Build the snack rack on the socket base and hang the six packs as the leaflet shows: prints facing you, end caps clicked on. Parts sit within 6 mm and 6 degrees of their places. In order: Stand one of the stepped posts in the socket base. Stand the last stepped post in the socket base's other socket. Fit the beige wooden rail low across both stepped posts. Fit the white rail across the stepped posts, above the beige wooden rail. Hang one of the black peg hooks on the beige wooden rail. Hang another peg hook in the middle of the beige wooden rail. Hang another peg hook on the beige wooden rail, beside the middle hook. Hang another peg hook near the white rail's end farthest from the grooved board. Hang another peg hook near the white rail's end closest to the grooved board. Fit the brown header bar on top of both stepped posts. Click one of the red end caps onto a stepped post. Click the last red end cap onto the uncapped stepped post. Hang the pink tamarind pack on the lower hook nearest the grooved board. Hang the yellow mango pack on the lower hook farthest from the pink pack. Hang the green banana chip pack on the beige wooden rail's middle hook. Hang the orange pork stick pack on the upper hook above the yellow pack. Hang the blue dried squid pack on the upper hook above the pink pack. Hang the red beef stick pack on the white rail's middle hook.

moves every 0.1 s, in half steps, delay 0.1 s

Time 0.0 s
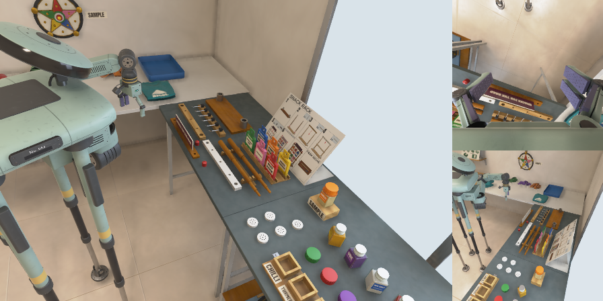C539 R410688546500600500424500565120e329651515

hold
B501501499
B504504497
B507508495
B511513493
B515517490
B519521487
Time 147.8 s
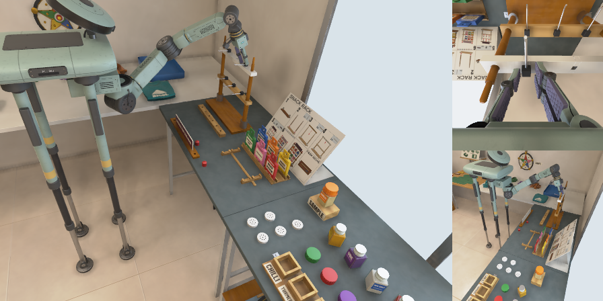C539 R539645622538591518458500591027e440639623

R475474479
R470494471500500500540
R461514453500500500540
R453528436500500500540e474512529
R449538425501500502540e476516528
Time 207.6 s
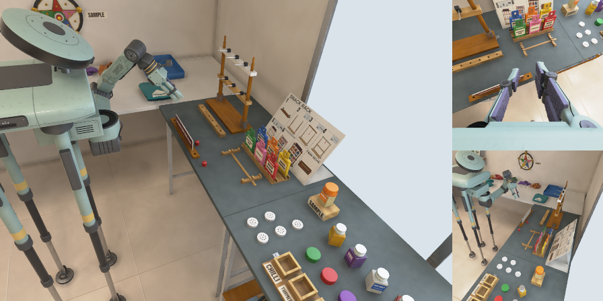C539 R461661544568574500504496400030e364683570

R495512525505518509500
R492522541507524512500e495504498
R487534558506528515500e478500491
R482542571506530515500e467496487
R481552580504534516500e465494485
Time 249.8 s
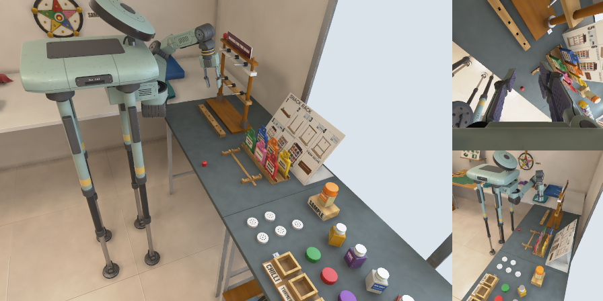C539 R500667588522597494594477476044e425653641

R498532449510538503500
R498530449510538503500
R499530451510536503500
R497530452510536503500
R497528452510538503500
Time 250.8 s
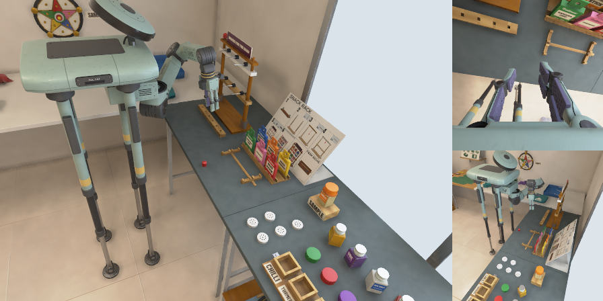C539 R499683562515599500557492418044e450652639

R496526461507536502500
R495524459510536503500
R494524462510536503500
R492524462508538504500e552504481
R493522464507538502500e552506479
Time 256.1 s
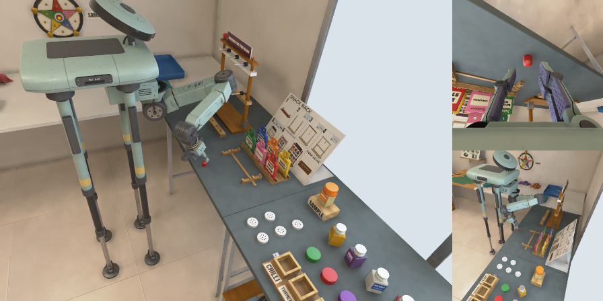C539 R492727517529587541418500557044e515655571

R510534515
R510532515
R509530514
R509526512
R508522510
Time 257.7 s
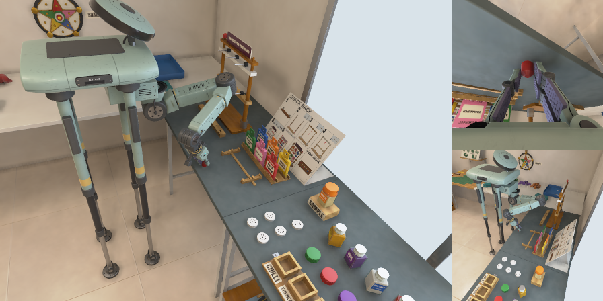C539 R495739523529587541418500557023e516661576

hold
hold
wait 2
R502486499
R503472501
R507456506
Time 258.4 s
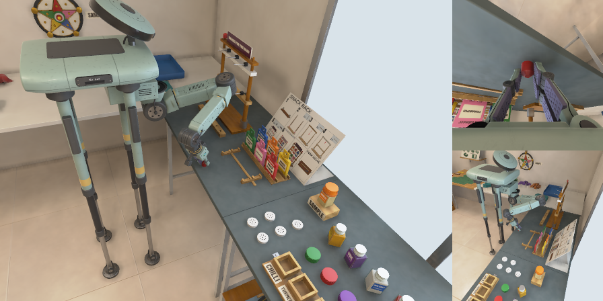C539 R495739523528587541418500557022e515660576

R516444513499500498500
R531430527499502496500
R542422538499506496500e461474579
R548418544498510494500e455482585
R552420547497510491500
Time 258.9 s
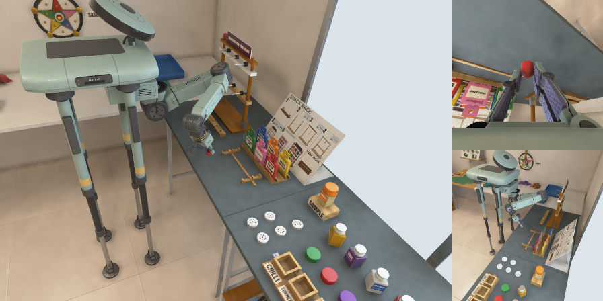C539 R500724527530587539419502558022e509653589

R553416551498512488500
R550420550498512490500e433476578
R550418550498512490500e423468575
R549416552497512491500
R545416554496514489500
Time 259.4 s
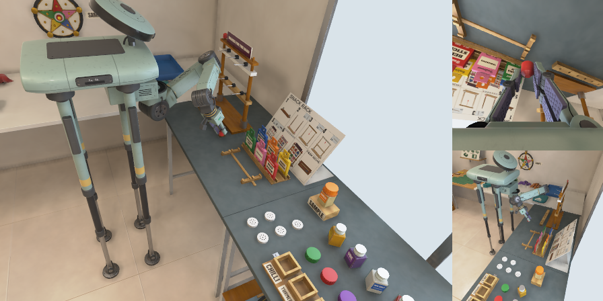C539 R515700541541585532427510567022e492648611

R545418552496514489500e427492557
R545416552498514490500e428486548
R541414553498514490500
R540418556498512490500
R538418556499512492500e442494528
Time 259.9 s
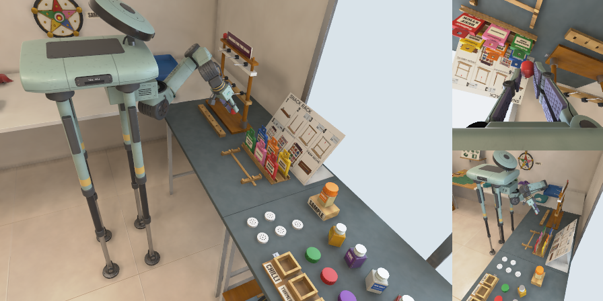C539 R525679553551582524436518575022e475648626

R536414557499514492500e443490523
R532416557500512494500
R533418560502512495500
R532420563503512497500
R529420566504510499500
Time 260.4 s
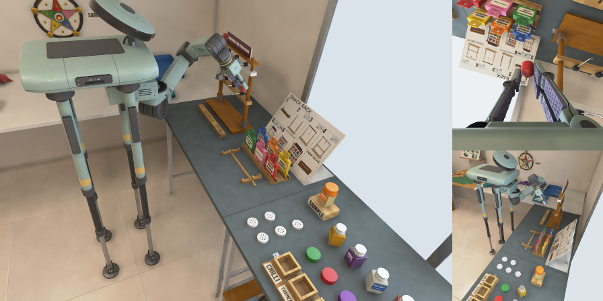C539 R535656568558580516447523582022e464647632

R526422569504510500500
R525426572508508504500
R526430576509508507500
R525440580510506511500
R526450582511506513500
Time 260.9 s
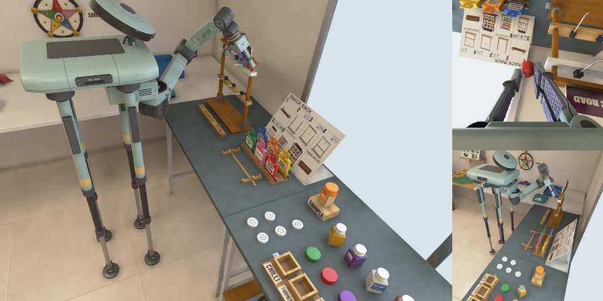C539 R543634589558580514455517588022e461644631

R523468573514504514500
R521484563512502515500
R515498541510502511500
R509506524507500508500
R503506509504500505500
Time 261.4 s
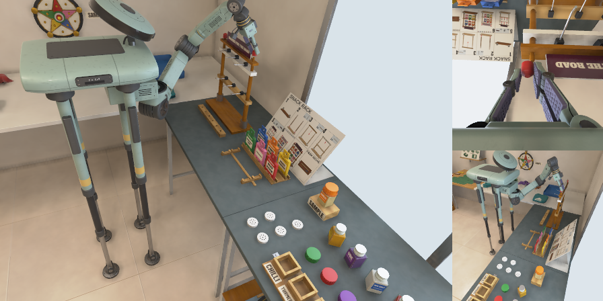C539 R548626607548586519458503591022e463637626

hold
R500502500
hold
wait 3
R500502500
R500504500501500502500
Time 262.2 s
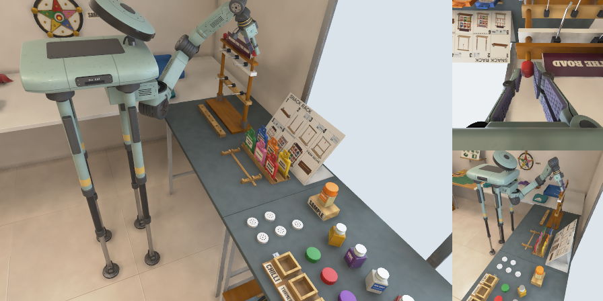C539 R549627608546587520458501591022e463637625

R501508502
R500508500501500502500
R500510500e506510504
R500510500
R500510500
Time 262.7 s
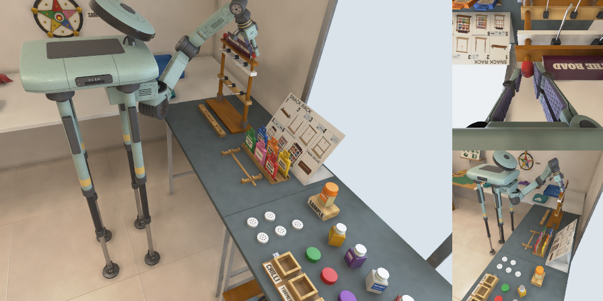C539 R549629608545587521458500591022e464638626

R500510500
R500512500
R500510500
R500508500
R500506500
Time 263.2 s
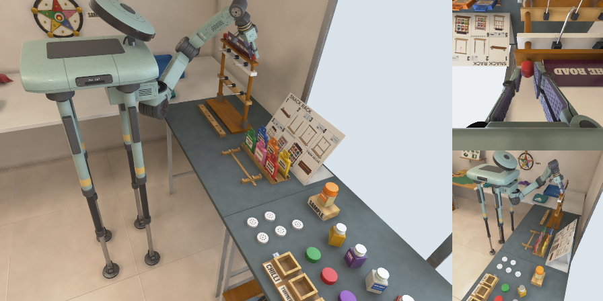C539 R549632608545587521458500591022e464640627

R500508500
R500508500
R501510502
R503512501
R502502499500500500500
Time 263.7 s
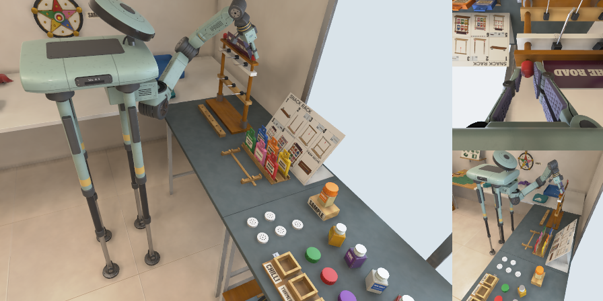C539 R549632608545587521458500591022e463641628

R503502501499500503500
hold
hold
hold
hold
R501498502
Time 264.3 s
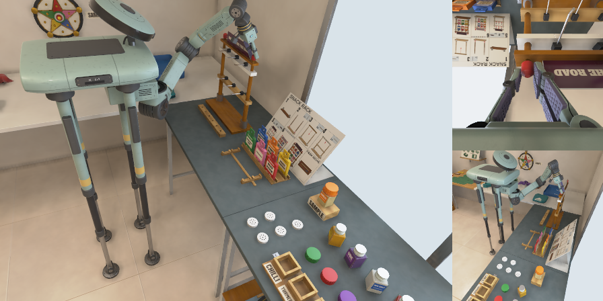C539 R549632608545587521458500591022e464640628

R501496502
hold
R499496498
hold
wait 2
R503498501498500501500
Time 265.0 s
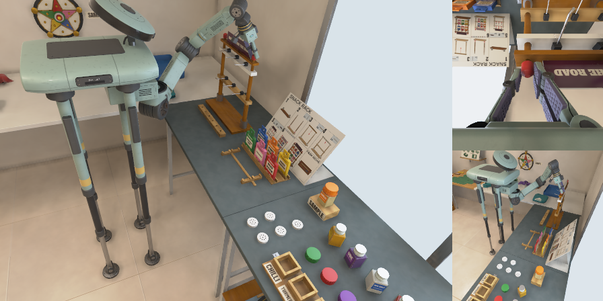C539 R549632608544587521458500591022e464640627

R506500504
R508502505499500503500
R510500505499500503500
R510500505499500503500
R508500504
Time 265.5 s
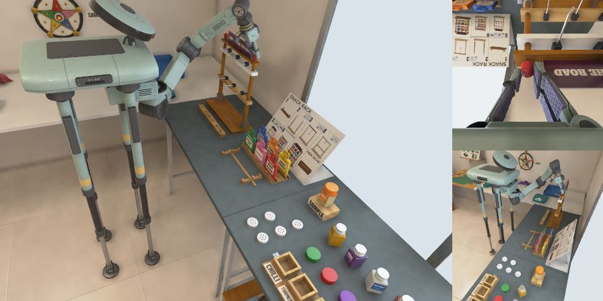C539 R551632609543588520458500591022e465640627

R497500499499500498500
R490500495
R487500494500500496500
R487500494
R492500496501500497500
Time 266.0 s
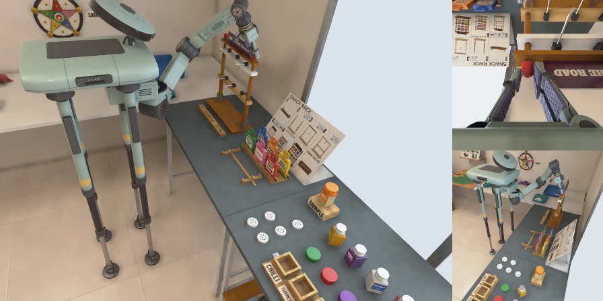C539 R549632609544587520458500591022e464640627

R496500500500500500510
R497500499500500500500
hold
hold
hold
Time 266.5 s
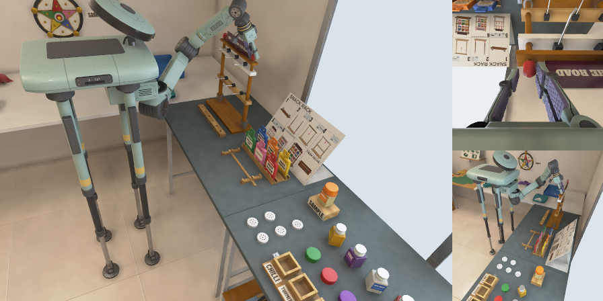C539 R548632608545587521458500591033e463640628

hold
R495486498
R487474494
R481464490499500498500
R480464486500500496500
R482478475500500489500
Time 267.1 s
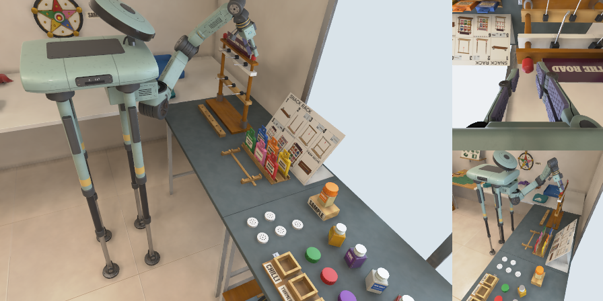C539 R546628607545587520458501591033e462638626

R485498461501500485540
R490520444499502479540
R493536430500502477540e496534525
R496550420501502478540
R501562416499502481540
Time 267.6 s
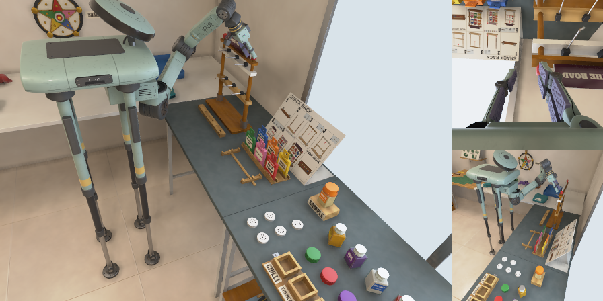C539 R543629595558579521459507591046e459641630

R506570419498502484535
R510576424498502488500
R513580427
R516586428e539514490
R518586434500502504500e546512485
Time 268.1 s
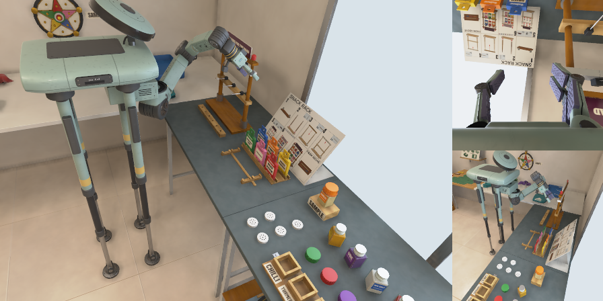C539 R544647574568570520461512591089e463646631

R519588437500502506500e548508480
R520588439500500511500e552506474
R518588440499500515500
R521588441500500517500
R521590441500500517500
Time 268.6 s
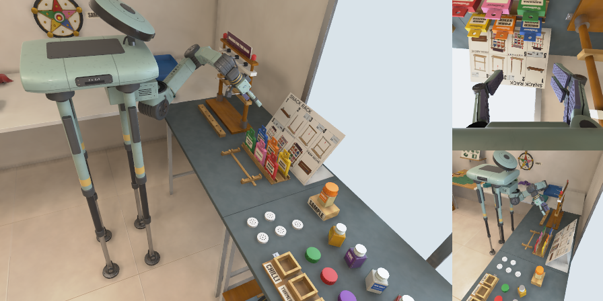C539 R549671557563575520460509591090e477648625

R519588442501500519500
R519588442499502520500
R518588440498502518500e564530453
R516588441499500515500e563536451
R514580446
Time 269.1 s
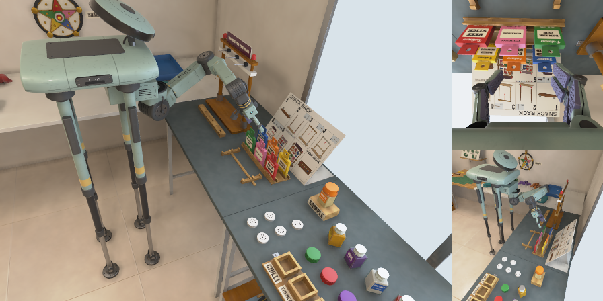C539 R555695541549585520459502591090e493652613

R513570455
R511550472
R510534488
R507516495
R502506499
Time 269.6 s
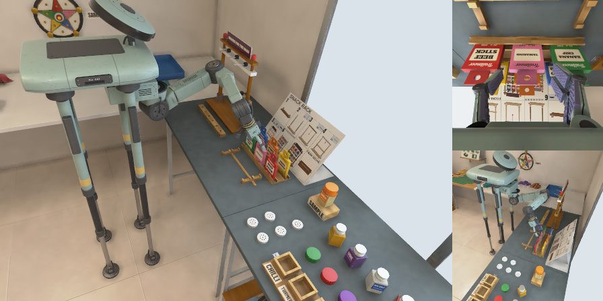C539 R558711531546586521459500591090e503658604

hold
hold
hold
hold
hold
R508512504501500502500
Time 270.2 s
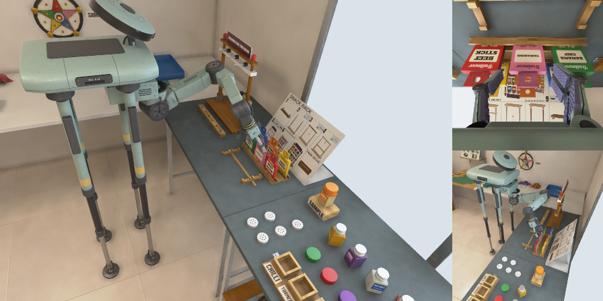C539 R559712531546586520459500591090e503659605

R514526508
R516534509
R518534508
R517530506
R513528506
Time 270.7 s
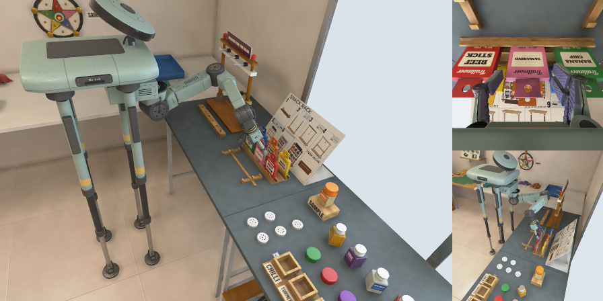C539 R562720533545587521459500591090e504662605

R511522507
R510518505
hold
hold
R500500500
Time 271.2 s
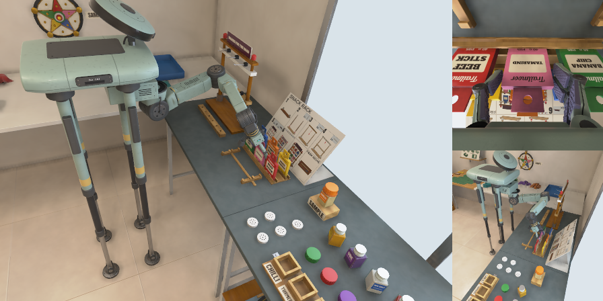C539 R565724534545587521459500591090e504665605

hold
hold
R500500500500500500485
hold
hold
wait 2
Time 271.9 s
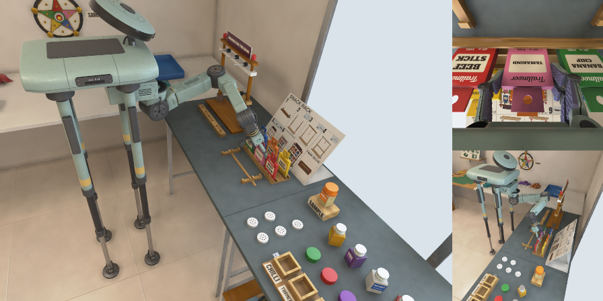C539 R565724534546587521459500591080e504665605

hold
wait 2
R500486500
R500472500
R500462500
R496460500
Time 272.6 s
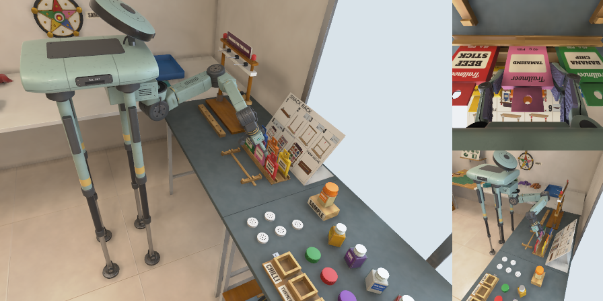C539 R565721534546587520459500591079e504663605

R481454501e489482506
R463450503498500501500e484484514
R444450516498502501500e470478528
R431456532499502503500e458480543
R426468553e445488559
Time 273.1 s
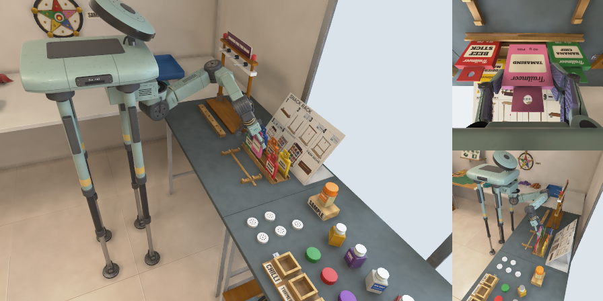C539 R557709535546587519460501592079e500658609

R424476571499500503500
R431486583
R438492591
R444498597
R448500602501500502500
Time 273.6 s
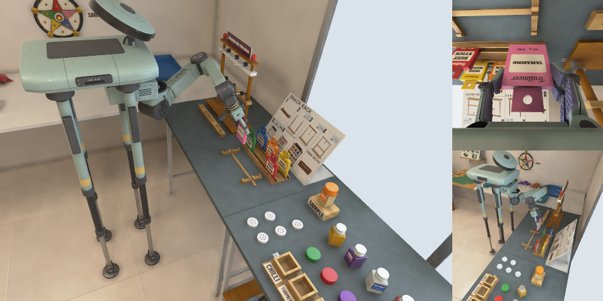C539 R540703551545587518461502592079e480658627

R455502602e394546565
R458502605
R464502605
R467502606
R471500607502496499500
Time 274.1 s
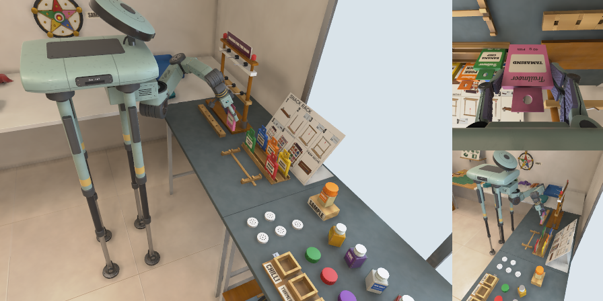C539 R527703582545587518461501592079e450669644

R475498610
R482494601
R489492585502498499500
R497490561502496499500
R502492540
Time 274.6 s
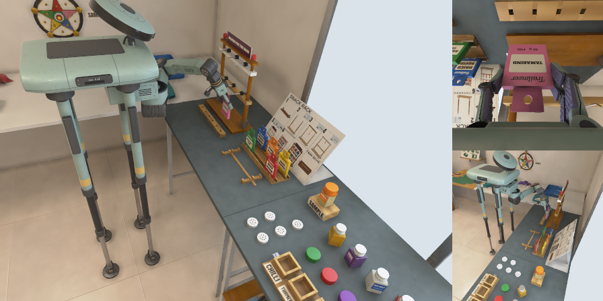C539 R521702608545587519459501591079e425679647

R503494520502498499500
hold
hold
hold
hold
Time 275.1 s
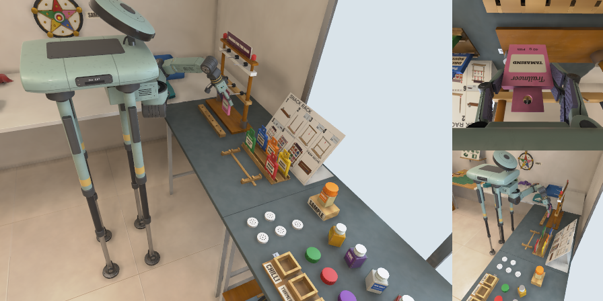C539 R522701613545587521458500591079e423680647

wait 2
R508502504e511506500
R515504507502498499500
R520504508
R518504508
R516506509
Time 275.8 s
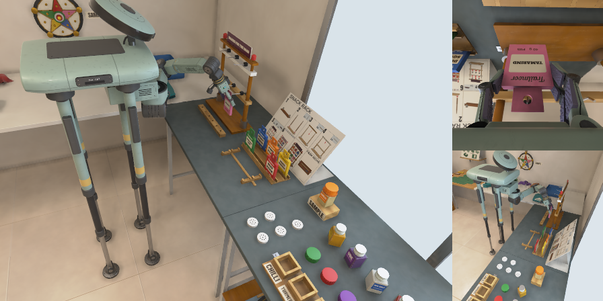C539 R525702615545587522457500590079e425680648

R515508507
R518508508
R521506509
R522504509
R521502509
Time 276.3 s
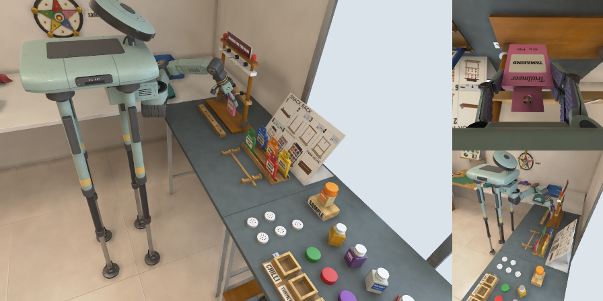C539 R529704617545587522457500590079e428681648

R515506507
R510508505
R505506502
hold
hold
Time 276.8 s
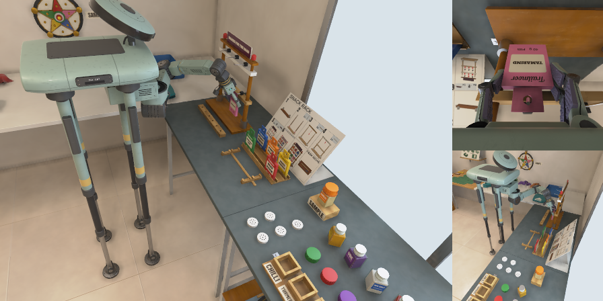C539 R533705619545586522457500590079e431681648

R500500500500500500510
R500500500500500500506
hold
hold
hold
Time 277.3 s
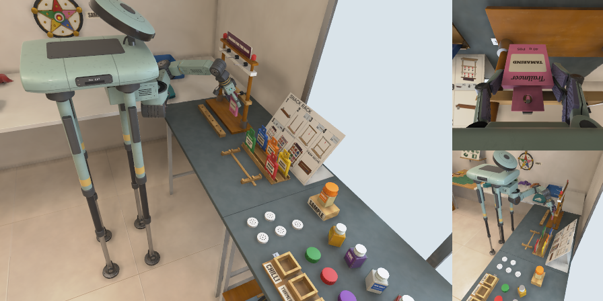C539 R533705619545586522457500590085e431681648

hold
R492488496
R487474494
R479462491
R476456488500500500505
R478446476
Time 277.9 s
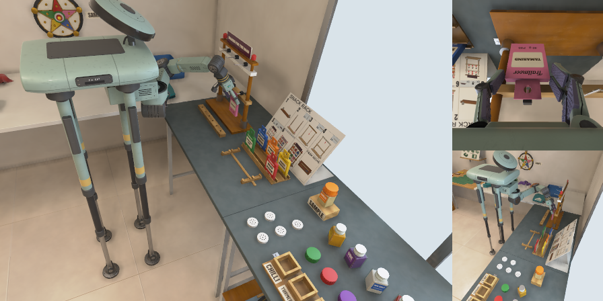C539 R529699617546586522457500590085e429679648

R482444464
R494446445
R508456429e554454491
R522468415
R532480407497502499500
